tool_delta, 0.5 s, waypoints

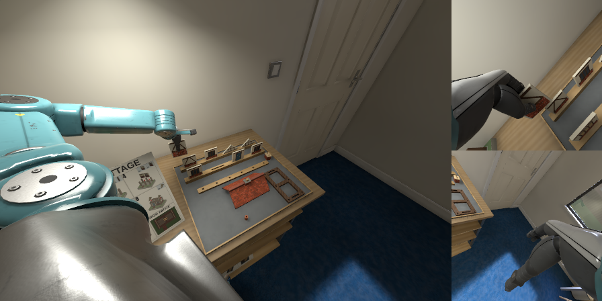R 407 309 59, 0 100 0, 68 0 73, 96, tips 15 -12 123, 21 106 124, 4 106 125. L -214 450 531, -2 100 2, 31 3 -95, 1, tips 15 -37 124, 21 -54 125, 4 -53 126. Base. Head 43 41. Camera 618, 0 66 75, 100 0 0

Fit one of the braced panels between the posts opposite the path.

R500500500500500500500 L377470479499500509499t501488496i500507498m500506497 E499500
